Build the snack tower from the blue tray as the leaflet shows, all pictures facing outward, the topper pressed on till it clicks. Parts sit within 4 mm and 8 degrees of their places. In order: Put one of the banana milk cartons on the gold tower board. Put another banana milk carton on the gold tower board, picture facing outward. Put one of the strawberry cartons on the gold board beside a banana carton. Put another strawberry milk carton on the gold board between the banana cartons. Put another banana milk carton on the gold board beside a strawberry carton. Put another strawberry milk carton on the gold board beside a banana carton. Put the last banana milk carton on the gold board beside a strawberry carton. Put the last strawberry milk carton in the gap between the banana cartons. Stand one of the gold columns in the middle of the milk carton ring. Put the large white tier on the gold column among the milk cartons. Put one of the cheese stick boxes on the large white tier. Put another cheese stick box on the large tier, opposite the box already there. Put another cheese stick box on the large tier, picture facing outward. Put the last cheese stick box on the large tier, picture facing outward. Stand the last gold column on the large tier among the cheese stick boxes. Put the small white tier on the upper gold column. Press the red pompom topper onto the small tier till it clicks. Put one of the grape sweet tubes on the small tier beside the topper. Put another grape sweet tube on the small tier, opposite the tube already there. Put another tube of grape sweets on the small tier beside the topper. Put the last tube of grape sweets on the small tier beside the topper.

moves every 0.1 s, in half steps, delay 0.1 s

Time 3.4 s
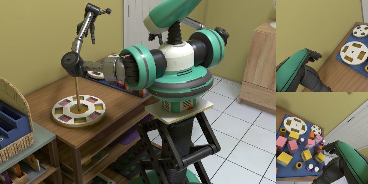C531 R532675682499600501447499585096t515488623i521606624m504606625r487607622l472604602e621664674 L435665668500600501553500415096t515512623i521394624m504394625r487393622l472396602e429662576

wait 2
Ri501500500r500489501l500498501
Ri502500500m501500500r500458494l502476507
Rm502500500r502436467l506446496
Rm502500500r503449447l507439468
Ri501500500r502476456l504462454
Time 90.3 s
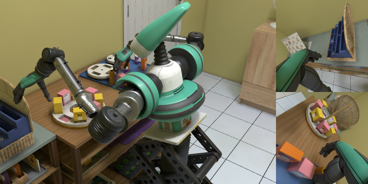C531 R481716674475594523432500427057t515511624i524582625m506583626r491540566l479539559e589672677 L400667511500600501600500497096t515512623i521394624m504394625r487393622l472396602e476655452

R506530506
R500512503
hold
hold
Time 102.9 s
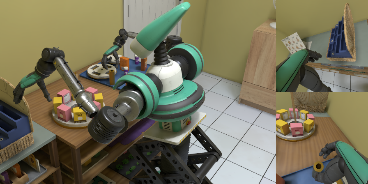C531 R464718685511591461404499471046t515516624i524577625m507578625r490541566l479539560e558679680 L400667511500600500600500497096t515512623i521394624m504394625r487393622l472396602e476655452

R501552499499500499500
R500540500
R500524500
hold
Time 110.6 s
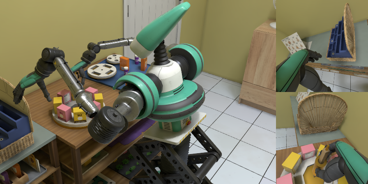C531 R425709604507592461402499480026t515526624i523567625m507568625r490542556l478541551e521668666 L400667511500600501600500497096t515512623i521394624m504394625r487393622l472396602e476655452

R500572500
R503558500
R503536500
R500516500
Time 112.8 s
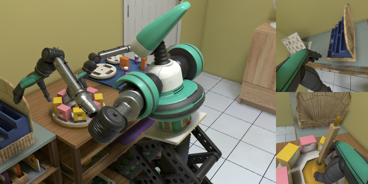C531 R424721606506592461402499481051t515514624i524580625m507581625r490540564l479539557e522674666 L400667511500600500600500497096t515512623i521394624m504394625r487393622l472396602e476655452

R497478599503518500500t501482500i500516500m500518500r500500502e532486522
R500492610503520500500t501486499i500513499m500514500e539496524
R508502613503520500500e539500524
R513504615503522500500t500497499i500503499
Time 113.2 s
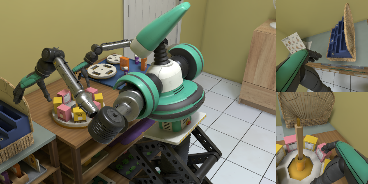C531 R424715624502593463400499492096t515491624i524602625m507602625r490540566l478539559e528670671 L400667511500600501600500497096t515512623i521394624m504394625r487393622l472396602e476655452

R518510612506522500500
R523514611504522499500
R527518610504520499500
R530518610504520499500e545500515
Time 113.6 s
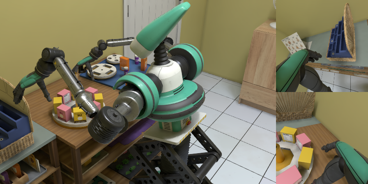C531 R426717647496594465400499508096t515488623i524603625m507605625r490540566l478539559e537671675 L400667511500600501600500497096t515512623i521394624m504394625r487393622l472396602e476655452

R534516608504522499500
R535514607504522499500
R537518606504522499500
R537516606504520499500
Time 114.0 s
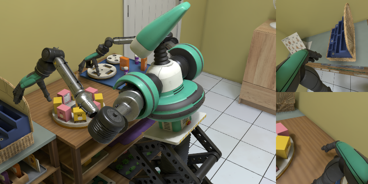C531 R433721670492595468403499523096t515488623i524603625m507605625r490540566l478539559e545672678 L400667511500600501600500497096t515512623i521394624m504394625r487393622l472396602e476655452

R537518606504520499500e528502506
R537518606504522499500e521500505
R535518607504522499500e517504503
R534520606504522499500e507508502
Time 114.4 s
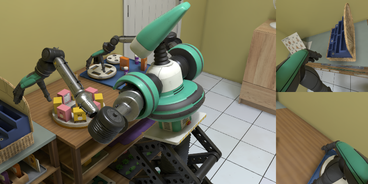C531 R440724692488595472407499537096t515488623i524603625m507605625r490540566l478539559e551673680 L400667511500600501600500497096t515512623i521394624m504394625r487393622l472396602e476655452

R531524600503520497500e500512500
R524522593504518499500e492510497
R518530568501514499500
R510530546503510500500
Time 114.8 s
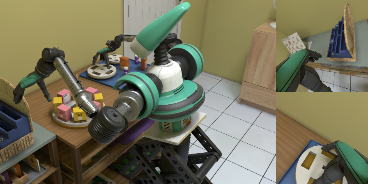C531 R445728711486596476413499549096t515488623i524603625m507605625r490540566l478539559e551675680 L400667511500600501600500497096t515512623i521394624m504394625r487393622l472396602e476655452

R507524521
R503508509
hold
R500500500
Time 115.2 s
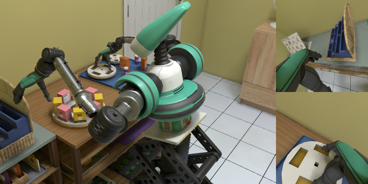C531 R447733720484596478416499554096t515488623i524603625m507605625r490540566l478539559e550677679 L400667511500600500600500497096t515512623i521394624m504394625r487393622l472396602e476655452

R499502499
R497512500
R499524501
R499528501
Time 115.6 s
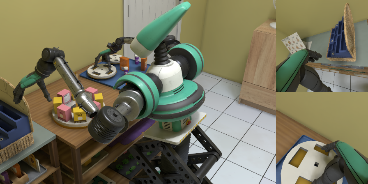C531 R447735720484596478416499554096t515488623i524603625m507605625r490540566l478539559e550678679 L400667511500600500600500497096t515512623i521394624m504394625r487393622l472396602e476655452

R500524500
R500512500
hold
hold
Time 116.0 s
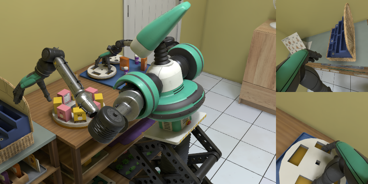C531 R447739720484596478416498554096t515488623i524603625m507605625r490540566l478539559e549680679 L400667511500600501600500497096t515512623i521394624m504394625r487393622l472396602e476655452

Rm499501500
Rt500507501i500498500m499497500
Rt500509501i500493500m500492500
R500502500499500499500t500508501i500492500m500489500
Rt500501500i500503499m500494500
Ri500506500m499494501
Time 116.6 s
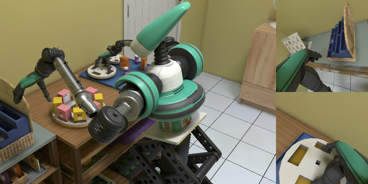C531 R447739720484596478416498554091t515493624i524598626m507601625r490540566l478539559e549680678 L400667511500600500600500497096t515512623i521394624m504394625r487393622l472396602e476655452

Rt500510502i500496501m499497501
Rt500522503i499487502m499491501r500500497l501500498
Rt501533501i499482501m499485500
R500498500t501535500i499484501m499484500r500500497l501500497
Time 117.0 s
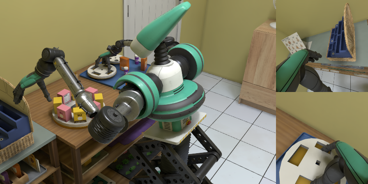C531 R447739720484596478416498554089t515494624i524598626m507599625r490540566l479539559e548680678 L400667511500600501600500497096t515512623i521394624m504394625r487393622l472396602e476655452

R500482500r500500497
R500460497500500500500r500500497l500500498
R498438486i500484501r500500497l500500498
R495424469t501531499r500500497l500501498e520460506
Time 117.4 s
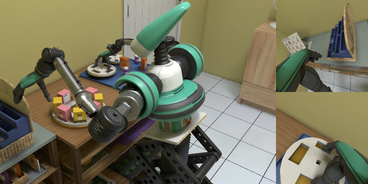C531 R447736720484596478416499554085t515498625i523598626m506598625r490540562l479539556e549679679 L400667511500600500600500497096t515512623i521394624m504394625r487393622l472396602e476655452

R489420445e522454506
R485422426t501531500r500501497l500501498
R484428416
R483430412
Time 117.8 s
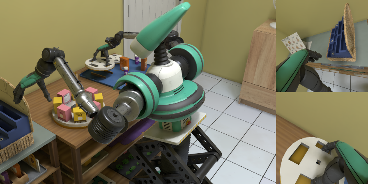C531 R445721710484596478416498554085t515498625i523598625m506598625r490540559l479540553e554671680 L400667511500600500600500497096t515512623i521394624m504394625r487393622l472396602e476656452

R484436408r499501499l500501499
R483438406e499464496
R481440405
R480444403r500501499
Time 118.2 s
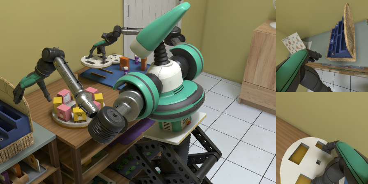C531 R442707691484596478416498554085t515497625i523597626m506598625r490542557l478541552e555664680 L400667511500600500600500497096t515512623i521394624m504394625r487393622l472396602e476655452

R480446403499500499500
R480444403
R481446402e471464486
R481446402500500500500e468460484
